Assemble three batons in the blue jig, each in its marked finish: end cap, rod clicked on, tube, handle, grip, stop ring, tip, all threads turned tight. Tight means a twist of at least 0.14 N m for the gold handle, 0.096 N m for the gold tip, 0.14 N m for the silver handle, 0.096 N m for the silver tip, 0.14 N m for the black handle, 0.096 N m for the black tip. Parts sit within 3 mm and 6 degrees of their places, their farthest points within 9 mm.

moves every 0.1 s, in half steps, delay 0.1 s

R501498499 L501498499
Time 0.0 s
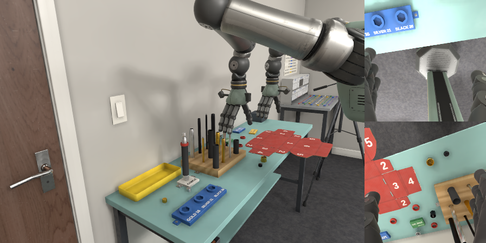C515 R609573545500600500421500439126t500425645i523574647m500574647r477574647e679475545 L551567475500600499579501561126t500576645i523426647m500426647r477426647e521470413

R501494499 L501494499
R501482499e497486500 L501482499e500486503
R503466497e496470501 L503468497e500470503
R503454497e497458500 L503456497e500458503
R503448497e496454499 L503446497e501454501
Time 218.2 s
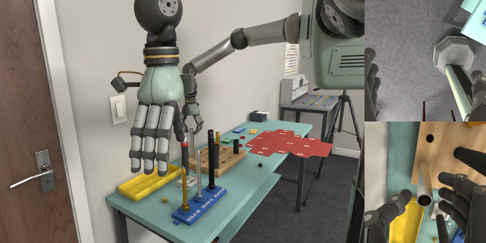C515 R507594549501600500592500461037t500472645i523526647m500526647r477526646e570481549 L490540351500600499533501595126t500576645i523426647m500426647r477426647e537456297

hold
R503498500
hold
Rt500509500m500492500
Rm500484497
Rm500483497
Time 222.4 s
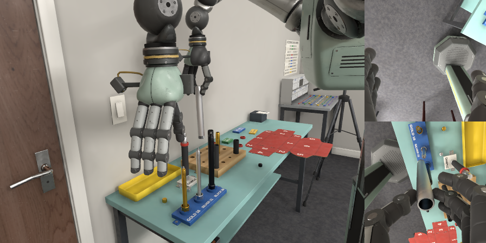C515 R512529457499600501432499573017t500481644i523526647m500516646r477526646e559428511 L490540351500600499533501595126t500576645i523426647m500426647r477426647e537456298

hold
R504498501500500500500
hold
hold
R503500500501500501500
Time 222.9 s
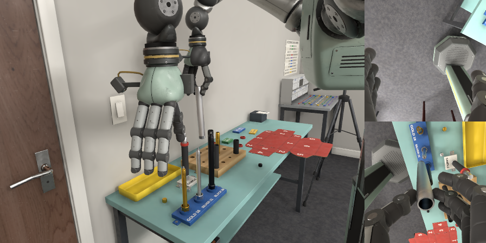C515 R512529457499600500432499573017t500481644i523526647m500516646r477526646e559428511 L490540351500600499533501595126t500576645i523426647m500426647r477426647e537456298

R501506499
R501510499503500503500
R501512499
R501514499503500503500
R500516497504500504500
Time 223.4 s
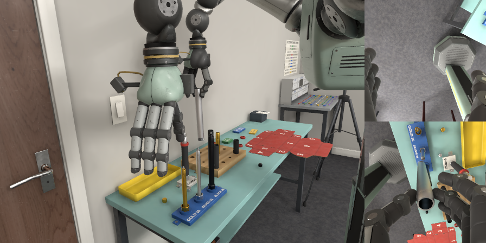C515 R511532457498600502432497573017t500481644i523526647m500516646r477526646e557429509 L490540351500600499533501595126t500576645i523426647m500426647r477426647e537456298

R500514497504500504500
R501512499503500503500
R501510499501500504500
R501508499501500504500
hold
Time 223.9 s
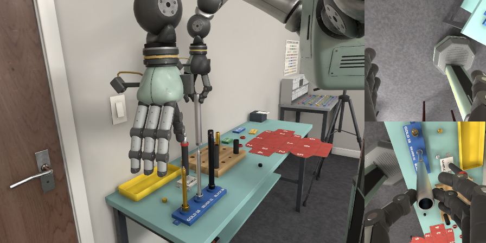C515 R510536456494600505432492573017t500481644i523526647m500516646r477526646e555431507 L490540351500600499533501595126t500576645i523426647m500426647r477426647e537456298

R503500503
hold
hold
hold
hold
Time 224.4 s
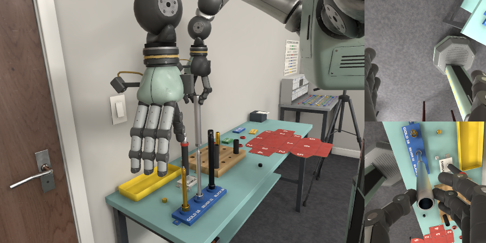C515 R510536456494600505432492573017t500481644i523526647m500516646r477526646e555431507 L490540351500600499533501595126t500576645i523426647m500426647r477426647e537456298

hold
hold
R506498503
hold
hold
